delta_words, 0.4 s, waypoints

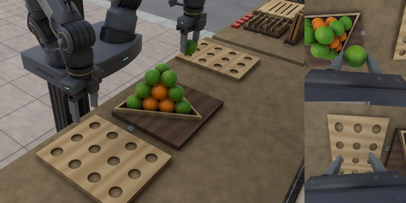R -170 533 688, 0 100 0, 48 0 88, 70. L 152 489 1031, 0 100 1, 70 -1 71, 56. Base. Camera 701, 2 58 81, 100 -3 0

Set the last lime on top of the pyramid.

R right 0 L left 76 up 21 near 66 tipaway 0 close 3 B500500500
